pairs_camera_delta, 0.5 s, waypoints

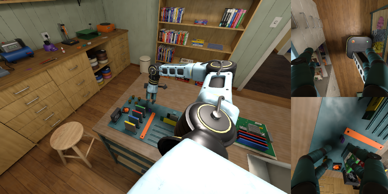R 29 18 749, -13 78 61, 3 62 -78, 34, tips 19 -25 131, 19 25 131, -19 25 131, -19 -25 131. L -409 470 132, 0 72 70, 58 -57 59, 112, tips 19 66 131, 19 -66 131, -19 -66 131, -19 66 131. Base. Head -55 44. Camera 661, 0 -72 -70

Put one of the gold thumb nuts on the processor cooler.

R: position x=-114 y=-2 z=+57 rotation rx=+3.9 ry=-28.0 rz=-18.1 grip=+1 thumb thumb_x=+0 thumb_y=+0 thumb_z=+0 index index_x=+0 index_y=+0 index_z=+0 middle middle_x=+0 middle_y=+0 middle_z=+0 ring ring_x=+0 ring_y=+0 ring_z=+0 | L: position x=+0 y=+0 z=+0 | base forward=+0 left=+0 turn_left=+0.0
